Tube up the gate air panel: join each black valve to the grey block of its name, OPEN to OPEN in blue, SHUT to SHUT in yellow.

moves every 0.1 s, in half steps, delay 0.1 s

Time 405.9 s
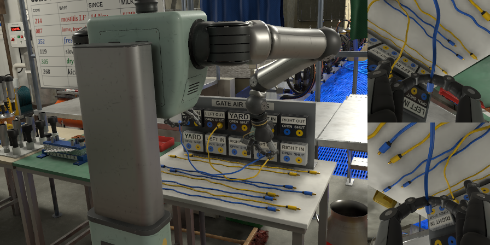C515 R572634604519595524441492580001t500488629i523578645m500507631r477576646e602524542 L492612651525594524403522512000t500515628i523422645m500497631r477423645e407513643

R468498565501462504500 L550500518499536492500
R471510572501462504500 L553508521500536494500
R476526575501466504500 L553518527501534496500
R486548574501470502500i500499500m500480486r500501499 L551530534501528496500
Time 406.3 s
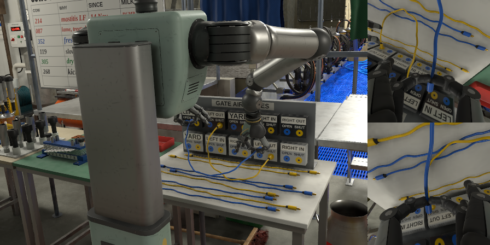C515 R566636620510596528421490561001t500488629i523578645m500507631r477576646e596526550 L504614656534593515411527537000t500515628i523422645m500497631r477423645e411515644

R497564568503478501500t500515490m500477482 L545538536499522496500
R506572557503486501500t500517488m500474478e457548537 L536542533499514496500
R511570543501492502500t500519486m500471475e455546535 L526540529501506497500
R512554530t500521484m500469471 L517532522502502499500
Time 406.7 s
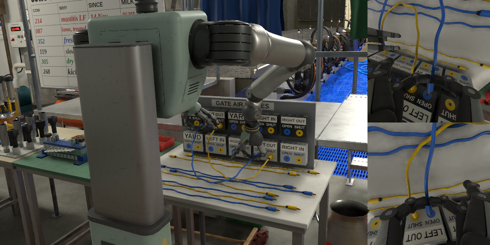C515 R566652633505596528414490551000t500488629i523577645m500507631r477577645e587535559 L512623663538592510417529547000t500515628i523422645m500497631r477423645e419520644

R508534518502498499500t500523482m500466467 L511520513
R504516505 L505508503
R502504499t500520485i500498501m500469473r500498501
Rt500517488i500494502m500473478r500495502 L499498498
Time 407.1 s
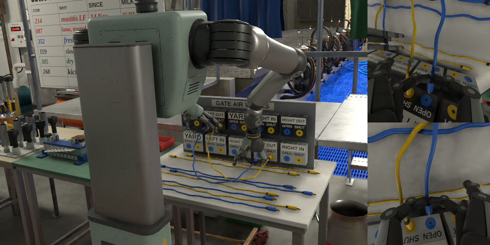C515 R568657636505596529414489550000t500489629i523577645m500507631r477577645e584539560 L514626665538592510417529547000t500515628i523422645m500497631r477423645e422522645

Rt500514491m500477484
R501496502t500512493i500498501m500480487 L503498501500502500500
R505494509i500502500r500501500 L509496510500504500500
R512492517t500512492i500504499m500480486r500503499 L514492519500506500500
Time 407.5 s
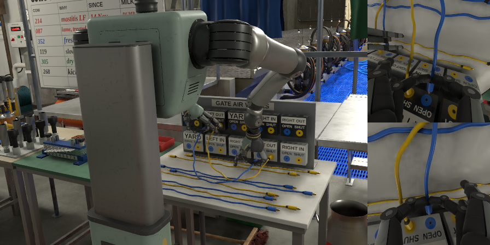C515 R568656637505596529414489550001t500488630i523573647m500507632r477573647e583539561 L515626667538592509418529549000t500515628i523422645m500497631r477423645e423522645

R515492520 L516492522500506500500
R512494519 L515494520500504500500e527496500
R509496514 L511496513500502500500
R508496512 L510496512
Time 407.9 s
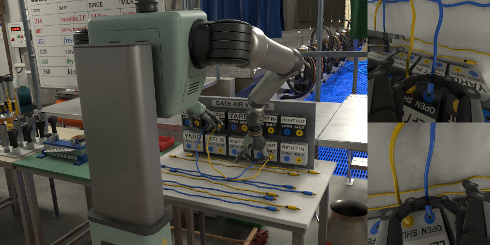C515 R571655642505596529414489550001t500488630i523576646m500507632r477576646e581539563 L518625671538592508419529551000t500515628i523422645m500497631r477423645e427521645

R508496512i500502499r500502499 L508498512
R508496512 L507496510
L504496505
R503496503t500514490m500477483
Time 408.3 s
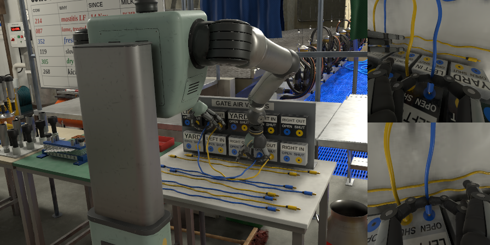C515 R572655644505596529414490550001t500488630i523577645m500507632r477577645e579540564 L519625673538592508419529551000t500515628i523422645m500497631r477423645e429522644

Rt500517488m500474479
R503498503t500519486m500471475
R503496503t500522482m500468469 L503496503
R506492505t500523480m500466465 L504490505
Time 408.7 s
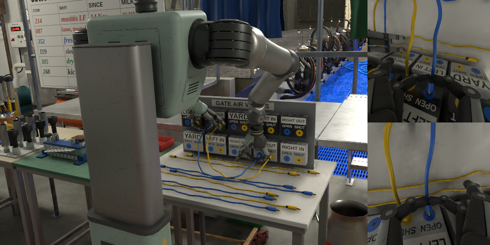C515 R572655644505596529414490550000t500489629i523577645m500507632r477577645e579540564 L519625673538592508419529551000t500515628i523422645m500497631r477423645e429522644

R506488506t500524480m500465465 L504486507
R507486508 L506484511
R507486510 L508486512
R507490508 L509486514
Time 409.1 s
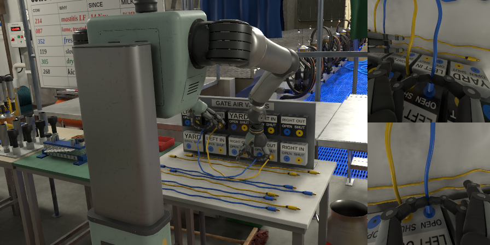C515 R572654644505596528414490550000t500489629i523577645m500507632r477577645e579539564 L519624674538592507419529551000t500515628i523422645m500497631r477423645e429521644

R507492508 L507490510
R507492508
hold
hold
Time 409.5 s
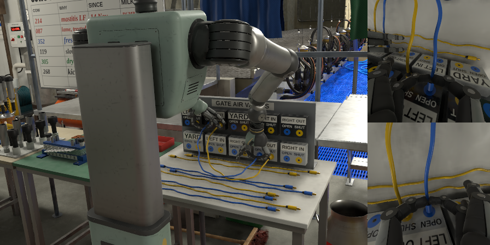C515 R573654644505596528414490550000t500489629i523577645m500507632r477577645e579540564 L519624674538592507419529551000t500515628i523422645m500497631r477423645e430521644

R511492513 L511488513
R514490519 L513486521
R518490524 L517484526
R521490527 L520484529
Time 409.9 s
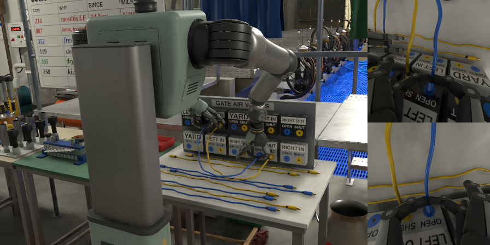C515 R573654645504596528414490550000t500489629i523577645m500507632r477577645e577540565 L519623675537593506419529551000t500515628i523422645m500497631r477423645e431522644

R519490526 L520484531505500496500
R519488526 L518486530
R521488525
hold
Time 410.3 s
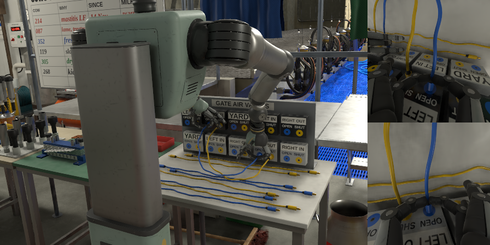C515 R573654646504596527414489550000t500489629i523577645m500507632r477577645e576541566 L520623675537593506419529551000t500515628i523422645m500497631r477423645e432522644

hold
R513490515 L509488516
R506494505 L504492505
R499496496 L501494496
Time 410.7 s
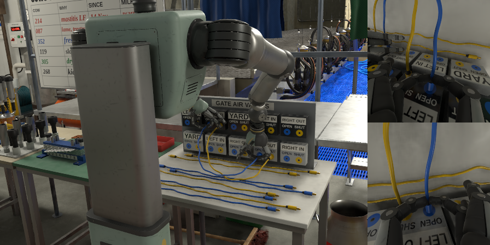C515 R573654646505596528414489550000t500489629i523577645m500507632r477577645e577541565 L520624675538592507419529551000t500515628i523422645m500497631r477423645e431522644

R495496491 L497496490
R495496491 L497496490
hold
Rt500521483i500498501m500468470r500499501
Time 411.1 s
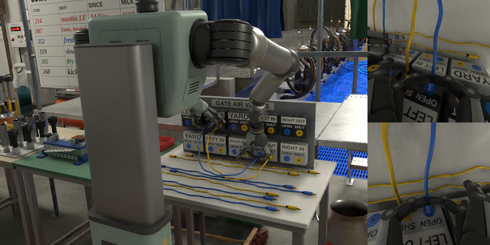C515 R573654645505596529414489550000t500489629i523577645m500507632r477577645e580540564 L520624675538592508419529551000t500515629i523422645m500497631r477423645e429522645

Rt500520485i500499501m500469473
Rt500521484m500468471 L497496490t500476483
R495496491t500514489i500507497m500477480r500506497 Lt500482489i500494497m500525476r500493497
R494494489t500502497i500517490m500495493r500514492 L494494489t500495497i500486492m500504492r500486492
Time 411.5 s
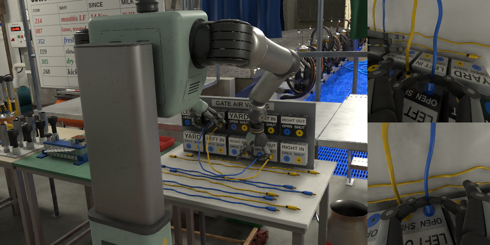C515 R573654645505596529414489550000t500489630i523578646m500507632r477577645e580540564 L520624675539592508419529551000t500515629i523422645m500497632r477421645e429522645

Rt500492500i500518489m500510498r500524485 L494494487t500505501i500482490m500487498r500479487
R494494487t500490501m500512499r500520487 L494494487t500506501i500480486m500484499
R493492485t500490500i500512491m500513500r500513490 L492492488t500507501i500487490m500484500r500489492
R499490490t500494500i500509493m500507501 L493490492t500504500i500492493m500491501r500493494
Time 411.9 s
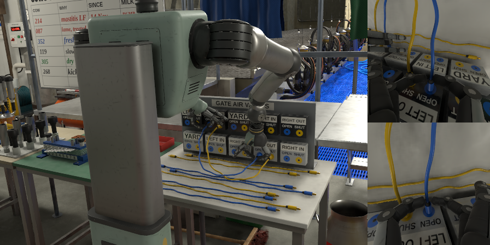C515 R572653644505596529414489550018t500481630i523596635m500517630r477601631e581539563 L519622673539592508419529551018t500519630i523401632m500483630r477402633e427521645

R496486487t500498499m500502500e506486500 L491486490t500501499m500498500e496488501
R493476479500502500500 L484480482498498501500r500497498
R487458460498510501500t500501500r500502498 L470474457497490503500
R485444440494518502500 L455472430495482506500
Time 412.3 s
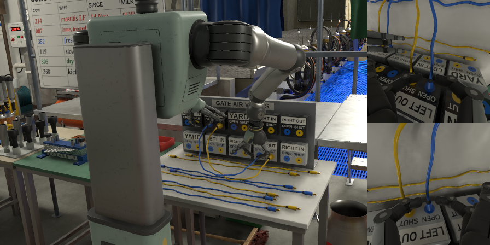C515 R571648639506596528416490553022t500479629i523602630m500519630r477598633e586534560 L515619669537592508417529548022t500520628i523397629m500481630r477397629e422518645

R484434430492524502500r500502498 L447476414494476508500
R488438428490528503500 L445484413493472511500
R493450437490532503500r500502498e513484489 L452488434491470511500e489486499
R500462448489534504500r500503497e508478493 L456494455489466512500e501484497
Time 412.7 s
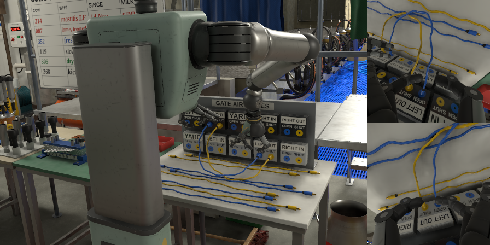C515 R568635624509597521428491569022t500480629i523602630m500519630r477596635e593527554 L503615652529595511408525529021t500520629i523397629m500481630r477397629e414515644

R507474456489534504500 L460498475489466512500
R511478463489534504500 L462498487489466512500
R511482467489534504500r500505496 L464496499491466511500
R514488470488534502500 L466498507492466513500
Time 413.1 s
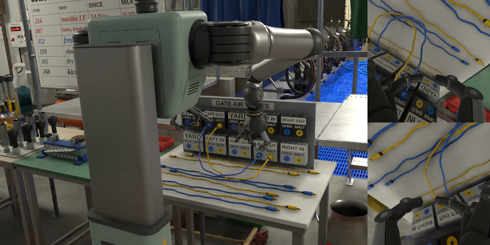C515 R570631616510599511449496586022t500480629i523602630m500519630r477595635e595524552 L495615650518598510402518502021t500520629i523397629m500481630r477397629e414514644

R516492472490534501500 L468498512492466513500
R517494474490534503500r500504496 L470498518491466511500
R520496477490534503500r500504496 L469500520491468511500
R519496479489534504500 L469502522490468514500
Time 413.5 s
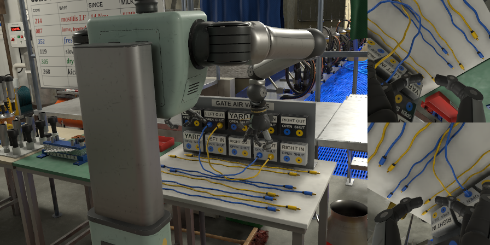C515 R574629610510599501473502596022t500480629i523602630m500519630r477599633e596525551 L488615653507600507403508476021t500520629i523397629m500481630r477397629e415514644

R519498481490534503500 L472502526492466513500e518500503
R519500481490534503500e496500508 L473504527491466511500e520498504
R521502481489534504500e494490506 L472508526491466511500
R522500483490534503500e494490508 L471510526492466513500
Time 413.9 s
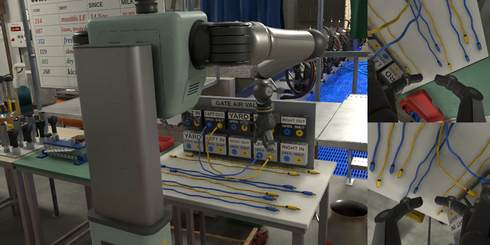C515 R578630607506599491499509600022t500480629i523602630m500519630r477599633e596525551 L481616659497600500413497451021t500520629i523397629m500481630r477397629e418514644

R520504483490534503500e492490513 L472518526492468513500
R521508487490532503500e488492516 L474524525493468511500e530510501
R525512492490534503500 L477534526493466511500e539508502
R526518496490534503500 L479544528491466511500
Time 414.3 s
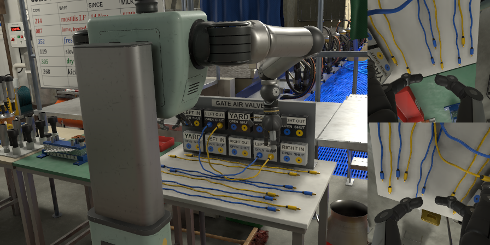C515 R583632604501599483524516596022t500480629i523602630m500519630r477599633e594524553 L476622665489599492429487431021t500520629i523397629m500481630r477397629e423516645

R528530502490532503500 L485564526491468511500
R527542506490532503500 L487584525493468511500
R521552506492526502500 L490590522495476510500
R514558506496518501500 L492586515498484507500
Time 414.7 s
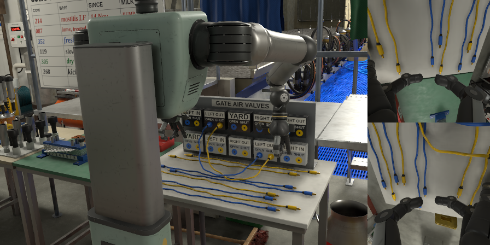C515 R589641605493597477545524586022t500480629i523602630m500519630r477599633e588532558 L473639671484597482448476418021t500520629i523397629m500481630r477397629e436529643

R507554502497508499500 L495566506501490502500
R501544496 L496548499
R498524494 L497522497
R499504496502500499500 L499504496
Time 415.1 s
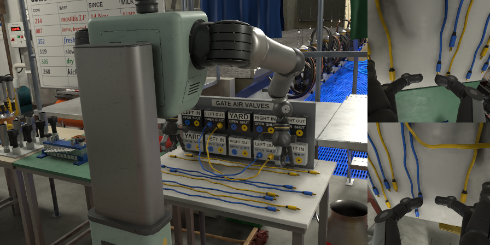C515 R590650606493597476548525584022t500480629i523602630m500519630r477599633e582540562 L473650672484597481452476416021t500520629i523397629m500481630r477397629e441537641

hold
L499498498
R499502496 L499502498
R496516495500502500500 L496516499501504502500
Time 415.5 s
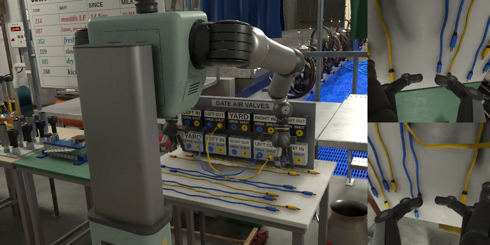C515 R590650606493597476548524584022t500480629i523602630m500519630r477599633e582540561 L473650672484597482452476416021t500520629i523397629m500481630r477397629e441538641

R491530492 L491532499501506502500
R491538490500502500500 L492542494500504500500
R489540485 L491540486
R478522465 L478524465
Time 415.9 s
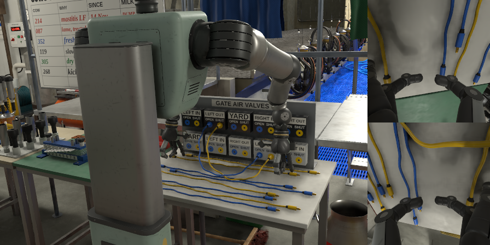C515 R588658604492597476550524583022t500480629i523602630m500519630r477599632e579545562 L472659671483597482449476417021t500520629i523397629m500481630r477397629e444544638

R467506443r500502498e550490459 L467506443500500500500
R464498434r500502498 L464496432i500502502r500499499
R465492436r500503497 L466492433
R472476452 L474476452500500500500i500502502r500501501
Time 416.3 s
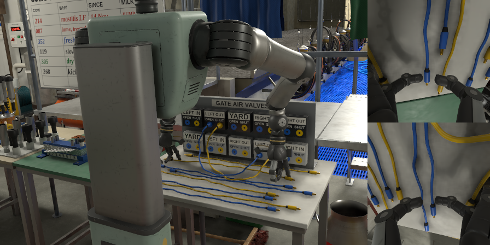C515 R581659592493597477550524584022t500480629i523603629m500519630r477599632e591543551 L464659659483597483449476417021t500520629i523396627m500481630r477396628e428541641

R488460476501500496500 L487460479504500501500i500502502e469470508
R511466509503500484500 L506464513516500503500e507472508
R529480537506500473500 L519480540528502508500
R536496547508498466500 L528494554532504509500
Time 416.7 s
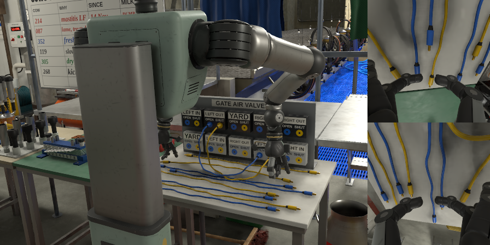C515 R583653593504598479552516584022t500480629i523603629m500519630r477599632e593538550 L465653661480598494449485415021t500520629i523397629m500481630r477397629e426535643

R537504549507498464500 L528502556534504508500
R533506544506498467500 L525506551534502508500
R529506539507498470500 L520506544530502507500
R524504530507498475500 L517504532523502507500
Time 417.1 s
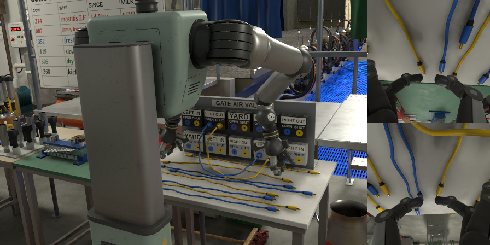C515 R591654603528595485552498585022t500480629i523603629m500519630r477599632e585540559 L470654673474595518447502415021t500520629i523398629m500481630r477397629e436537642

R517502520505500482500 L511502522518502505500
R507500508503500491500 L506500511
hold
hold
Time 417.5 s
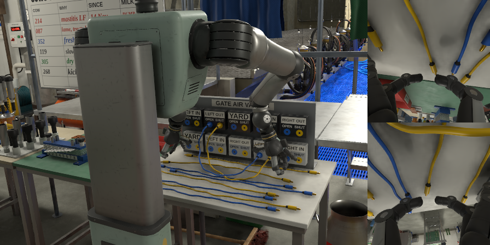C515 R593654606536592487552492585022t500480629i523603629m500519630r477599632e582541561 L472655677472593526447507416021t500520629i523398629m500481630r477397629e439539641

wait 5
R499498498
hold
hold
R499502498500504500500 L501502496500492500500
R498508501500510500500 L501506496500484500500
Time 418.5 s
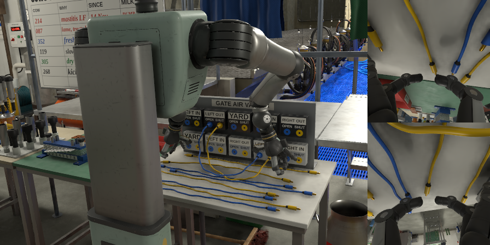C515 R593654606536592487552492585022t500480629i523603629m500519630r477599632e582541561 L472655677472593526447508415021t500520629i523398629m500481630r477397629e439539641

R497512503500516500500 L501510497500478500500
R496514508500518500500 L502514499500472500500
R498516507500518500500 L501516497501470502500
R497516503500518500500 L501516497501474502500
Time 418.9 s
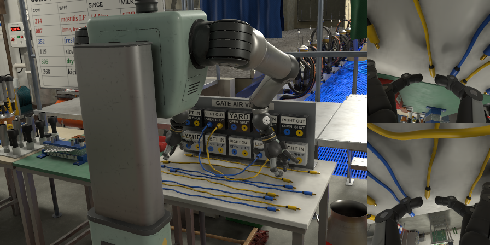C515 R593658608534592482562493578022t500480629i523603629m500519630r477599632e576546564 L472658677468593520464507407021t500520629i523398629m500481630r477397629e445544638

R498514501500516500500 L499516498500478500500
R498516501500512500500 L499516498502482499500
R498520501502506499500 L499522496502488499500
R497526499502504499500 L499526496500494500500
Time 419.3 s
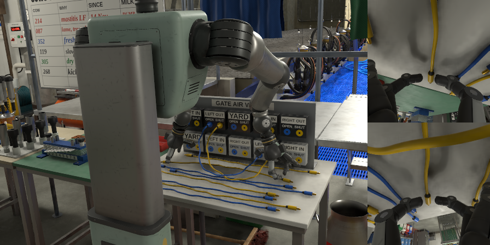C515 R593662609532592479570493571022t500480629i523603629m500519630r477599632e570550566 L473662677465592515479508403021t500520629i523398629m500481630r477397629e450549635

R499518498 L499516498
L500506500
L499506498t500501502
hold
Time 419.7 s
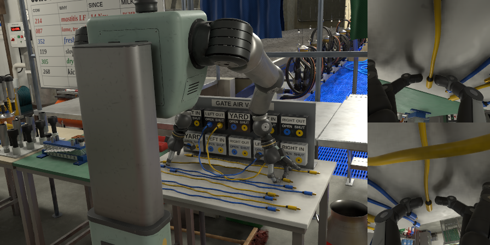C515 R592664609531593479571492570021t500480628i523603629m500519630r477599632e567552567 L472664676465592514480507402020t500519627i523398629m500481630r477397629e452551633

Rt500500501m500499500 Lt500500502m500501500
Rt500504501m500495500 Lt500497502m500504500
R501504497 L502504499
Rm500495500 Lm500504501
Rt500502501m500495500 Lt500498502m500504501
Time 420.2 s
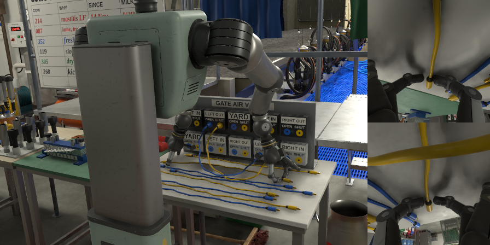C515 R592665609531593479571492570013t500484628i523603629m500515630r477599632e567553567 L473664676465592514480507402014t500517627i523398629m500485630r477397629e452551633

Rt500502501m500495500 Lt500498502m500505500
Rt500502501m500495500 L500506500m500505500
Rt500503501m500495500 Lt500498502m500505500
R499504498t500503501m500495500 Lt500500502m500505500
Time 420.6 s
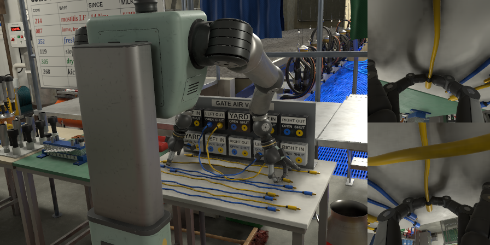C515 R592665609531593479571492570006t500486628i523603629m500509630r477599632e567553567 L473664676465592514480507402008t500515627i523398629m500489631r477397629e452551633

Rt500503501m500495500 Lt500499500i500502501m500506497r500501501
Rt500500501m500497498r500503497 Lt500495497i500506505m500511492r500504503
Rt500505498i500495504m500490494r500501499 Lt500491495i500506505m500516488r500507506
Rt500509495i500494505m500483489r500498502 L499506498i500506505r500507505
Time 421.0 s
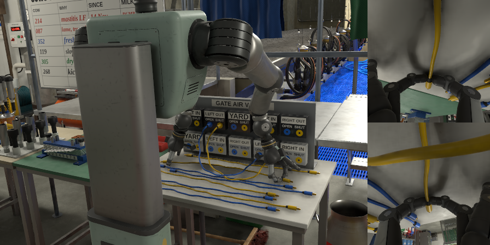C515 R592665609531593479571492570003t500487628i523602630m500508631r477598633e567553567 L473664676465592514480507402004t500514626i523401632m500492629r477401632e452551633

Rt500510495i500494505m500482488r500495504 Lt500490496i500506505m500515490r500506505
Rt500513493i500494505m500478484r500495504 Lt500488494i500506505m500519487r500506505
R501504497t500520487i500494505m500470473r500495503 Lt500481489i500506505m500528477r500507504
Rt500522484i500494505m500468469r500496503 Lt500480487i500506505m500530473r500505503
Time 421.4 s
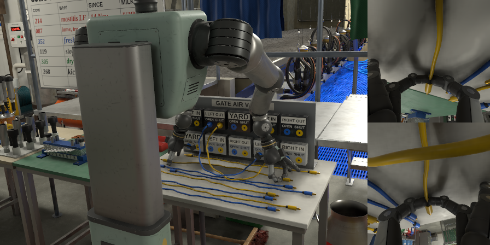C515 R593665609532593479571492570001t500488627i523599632m500506630r477593637e567553567 L473664676465592515480508402002t500513626i523402633m500493628r477408638e452551633

R499506496i500494505r500496503 Lt500479486m500530473r500504503
Ri500494505r500494504 L499506496i500506505m500531473r500507504
Rr500497502 Li500508506r500506504
Rt500521485i500493506m500468470 Lt500480486i500509506m500531472r500502501
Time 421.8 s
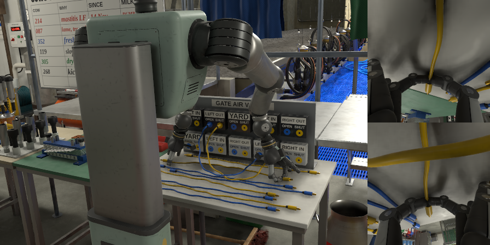C515 R593665609532593480570491570000t500489627i523598633m500506629r477587641e568553566 L473664676465592515480509402001t500512626i523403634m500494629r477416643e452551633

Ri500491506r500499500 Lt500479486r500501501
L497506497i500507505m500532471
R498500494496498501500t500522484i500493505m500468469 L496502495r500501500
R496484487496494501500r500496502e518480498 L494484489498506501500r500498498
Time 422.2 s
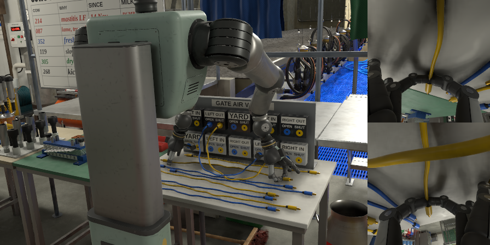C515 R593665609532593480570491571000t500489627i523597634m500506630r477586641e568552566 L473664677465593515481509402001t500512627i523403634m500493629r477416643e451551633

R488464475496488501500m500467469r500495503e550462484 L487462479498514501500
R476446459499480503500i500493505m500467468e572456469 L478442463500522500500t500479484i500507505r500501500
R463440449501476504500t500519486i500493504m500470473r500495503 L471432448499528498500t500481487i500507504m500530475r500506503
R453446437501470504500t500516489i500493504m500473478r500494503 L463432436499532498500t500484490i500507504m500526480r500507504
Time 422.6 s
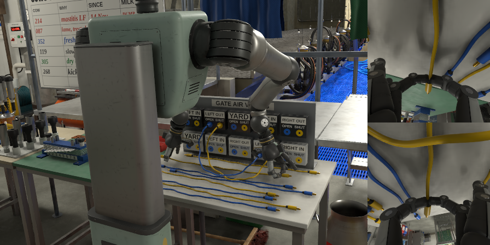C515 R588655602533593484560492580000t500489628i523589639m500506630r477581644e583543560 L469654670468593520465509407000t500511627i523411640m500493630r477417643e436541641

R448458435501468502500t500514491i500493504m500476482r500497501 L460440433499534498500t500487493i500507504m500522486r500507503
R448460443501466502500t500517489i500493504m500473478r500500499 L464444440502538499500t500485491i500507504m500525482
R453458458501466504500t500519486i500493503m500470473r500501499e524470484 L474446452501538497500t500482488i500505502m500527478r500502501
R459454477501466504500t500517489i500494503m500474478r500498501 L484446463499536498500r500501500
